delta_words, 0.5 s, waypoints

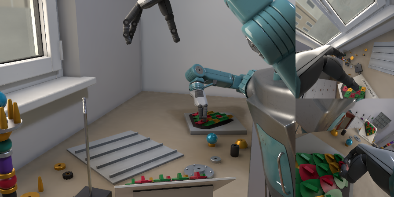R 231 429 1212, 10 99 -6, -10 -5 -99, 0, tips 17 36 106, 19 53 108, 7 45 63. L 11 49 761, 0 100 0, 100 0 6, 96, tips 15 12 123, 21 -106 124, 4 -106 125. Base. Camera 464, 0 26 97, 100 1 0

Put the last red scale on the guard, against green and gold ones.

R left 15 up 2 near 2 tipnear 1 ccw 1 tipleft 1 open 12t500490501i499509500m500499506 L right 0 tipaway 0 B500500500
